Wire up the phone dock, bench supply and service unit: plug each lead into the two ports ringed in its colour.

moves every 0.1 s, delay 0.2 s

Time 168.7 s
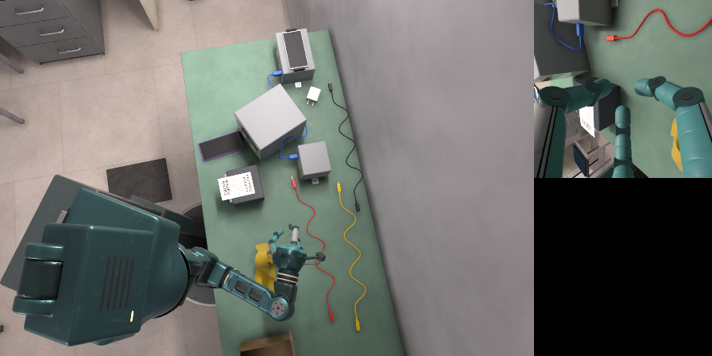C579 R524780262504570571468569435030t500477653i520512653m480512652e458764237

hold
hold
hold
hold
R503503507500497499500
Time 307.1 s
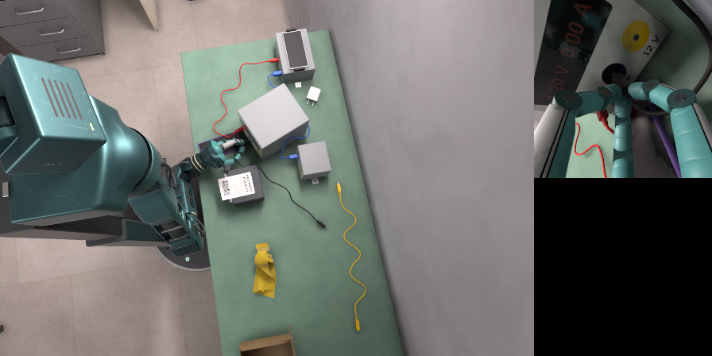C579 R484803341577544546462590477003t500490651i513508651m496502651e448759257

R509501509t500509495i487492493m512493492
Rt500510495i485492493m513492491
R506500506t500511494i485491492m514492490
R504501506t500512494i484490491m515491489
Ri482490491m516491489
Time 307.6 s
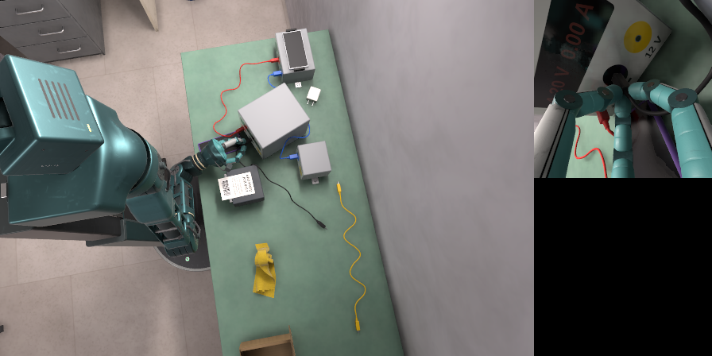C579 R485803342577544546462590477003t500490651i514508650m497502650e445759257

R503502504t500513493i482489490m516491488
Rt500514492i481489489m517490487
R503501502i480489488m518490487
Rt500516491i479488487m518490486
R503500502t500516490i478488486m519489485
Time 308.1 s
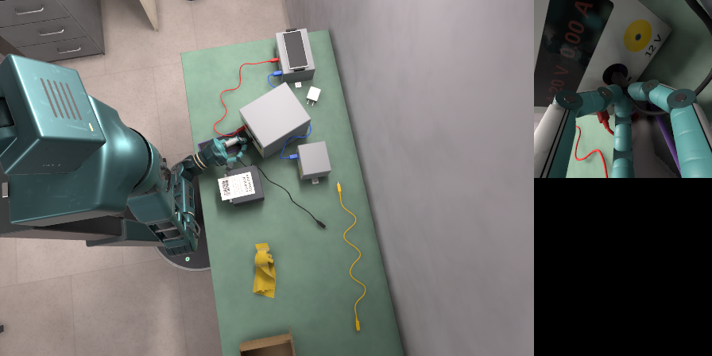C579 R486803343577544546462590478001t500490651i513507651m498501649e444759257

hold
Rt500518489i477487484m520488483
hold
hold
R501501502
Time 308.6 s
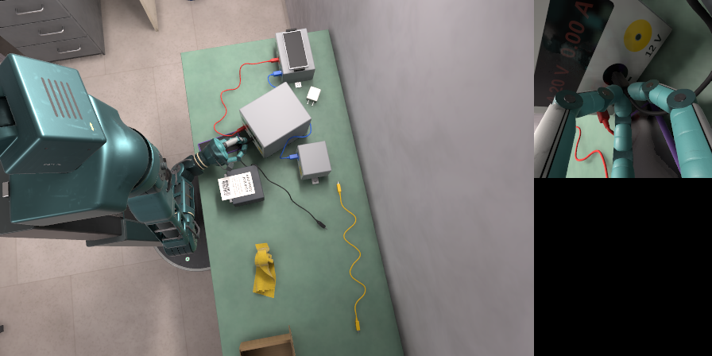C579 R486803343577544546462590478001t500491651i513507651m498501649e444759257

R500501501
R499501499
R498501498
R498500497t500516491i479488487m516491487
R498500497t500518489i477487484m518490484
